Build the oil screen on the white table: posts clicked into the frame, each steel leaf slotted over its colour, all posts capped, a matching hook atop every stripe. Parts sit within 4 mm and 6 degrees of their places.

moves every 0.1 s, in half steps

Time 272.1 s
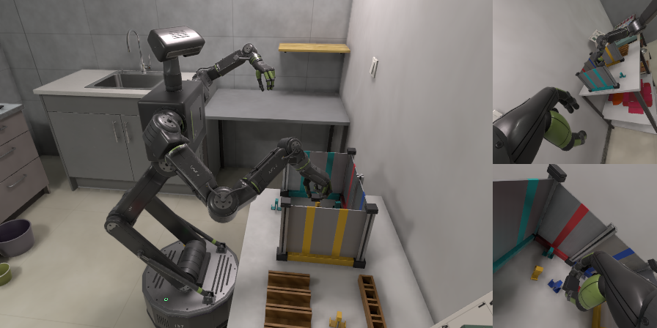C530 R565661480501600500599499486024t515527624i523565625m508566625r490541560l479540554e484640437 L527612634519594471449535579044t515483624i523424625m506424625r490460566l479461560e443611672

R547404488t505540481i497479492r500501497l500500498
R545404484
R549406482
R559418482502500501500m497479490r500501498l500501499
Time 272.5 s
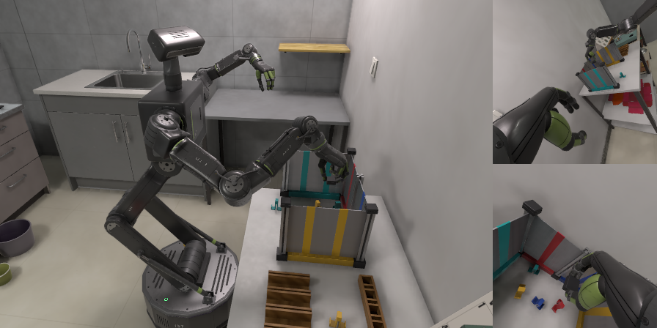C530 R575641477502600500599498486024t515527624i523565625m508566625r490541558l479540552e494628441 L526612634519594471449535579044t515483624i523424625m506424625r490460566l479461560e443611672

R569430482
R576450482
R575470487500500500500
R557492491
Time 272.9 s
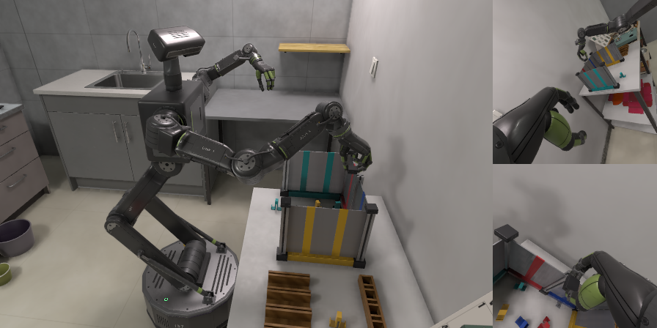C530 R591630474500600501599501486024t515527624i523566625m507566625r490542556l478541552e503615451 L527612634519594471449535579044t515483624i523424625m506424625r490460566l479461560e443611672

R536506492498502499500
R515510494498502499500
hold
hold
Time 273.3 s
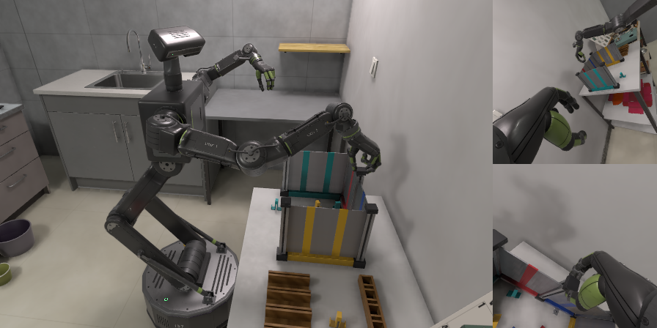C530 R596631473499600501599501486024t515527624i523566625m507566625r490542556l478541552e505613455 L526612634519594471449535579044t515483624i523424625m506424625r490460566l479461560e442611672

hold
R498504499498500496500
R500510500498500493500
R498512499
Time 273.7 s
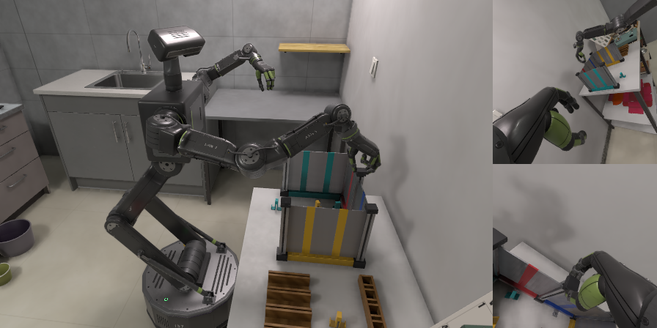C530 R596633474502600500599498486024t515527624i523566625m507566625r490542556l478541552e504614454 L526612634519594471449535579044t515483624i523424625m506424625r490460566l479461560e442611672

R497510498
R497506498
hold
R498500499
hold
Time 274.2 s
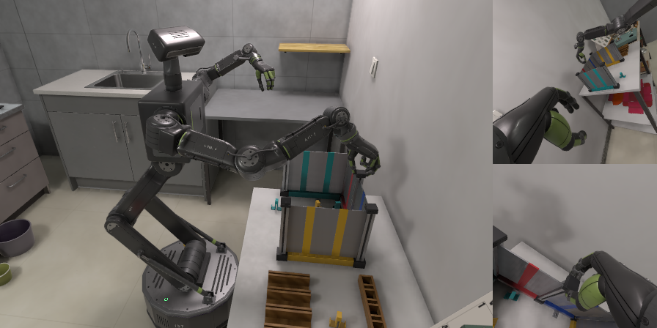C530 R596634473503600500599497485024t515527624i523566625m507566625r490542556l478541552e504616454 L526612634519594471449535579044t515483624i523424625m506424625r490460566l479461560e442611672

R498500499
R498504499
R498508499
R497514498
R497522498
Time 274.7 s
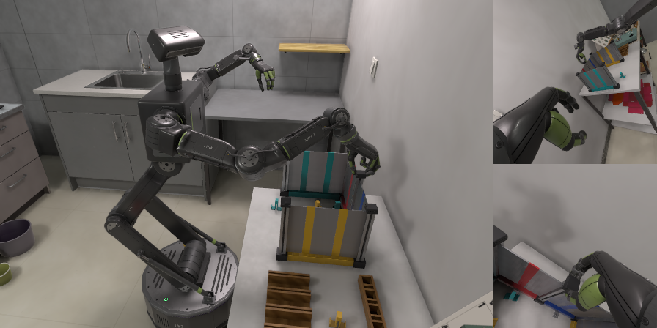C530 R596635474503600499599497486024t515527624i522566625m507566625r490542556l478541552e504616454 L526611634519594471449535579044t515483624i523424625m506424625r490460566l479461560e443611672

R497526498500502500500
R497528498
hold
R500524497
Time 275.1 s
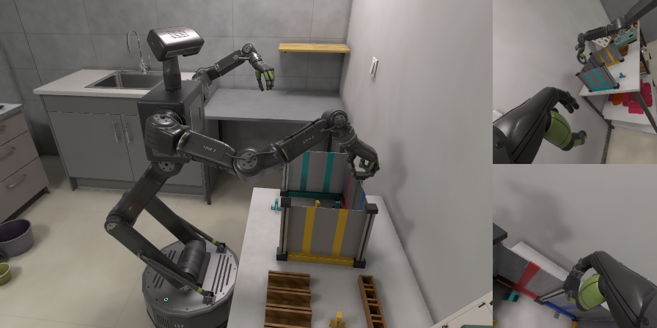C530 R596636474504600499599496485024t515527623i522566625m507566625r490542556l478541552e503618454 L526611634519594471449535579044t515483624i523424625m506424625r490460566l479461560e443611672

hold
Rt505540481m499480491r499501499l500501499
R498522499t504532488i499484495m499485494
R498512499t501511497i500494498m499495498r500501500l501500500
R500500497t500499500i500501500m499501500r501499501l500499501
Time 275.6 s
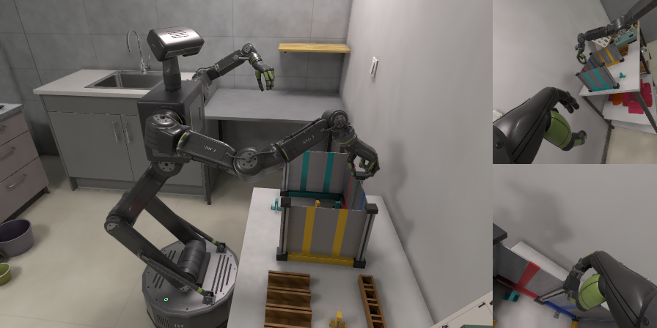C530 R596636474504600499599496485024t515527624i523566625m507567625r490543556l478542551e504617454 L526611634519594471449535579044t515483624i523424625m506424625r490460566l479461560e443611672

R500498497t500497500i499503500m500503500
R498496499t500495500i499505500m500504500
R496484499t500490500i500511500m500511500r500498503l500500502
R496470499t500490500i501508500m500507500r499499506l501498505
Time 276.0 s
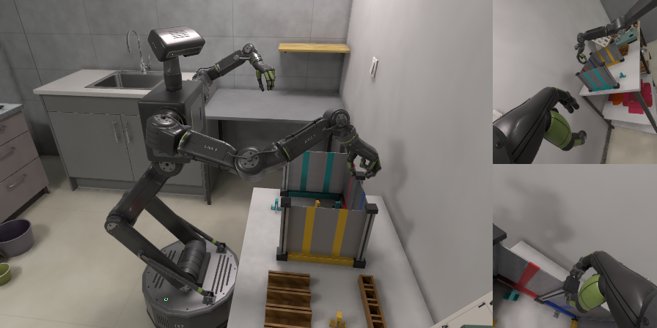C530 R597635473503600499599497485036t515521624i522572625m506572625r491541557l478541552e504617454 L527612634519594471449535579044t515483624i523424625m506424625r490460566l479461560e443611672

R497462498t500495500
R498464499i501500500r500500503l500500502e504472501
R498478499t500502500r500500502l500500502
Rt500502501r500500502
